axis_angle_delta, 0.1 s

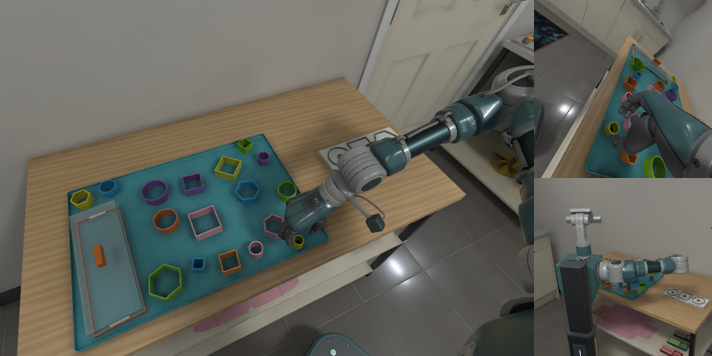R 395 -130 886, 0 -1 -100, 52 85 0, 40, tips 15 19 124, 24 74 125, 6 74 125, -10 40 66, -21 39 60. Base. Camera 289 151 1493, 36 -47 -80, -77 -64 3

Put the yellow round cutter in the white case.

position: 0.0 0.0 0.0; thumb: 0.0 0.0 0.0; index: 0.0 0.0 -0.1; middle: 0.0 0.0 0.0; ring: 0.0 0.1 0.0; little: 0.0 0.0 0.0
base: 0.0 0.0 0.0
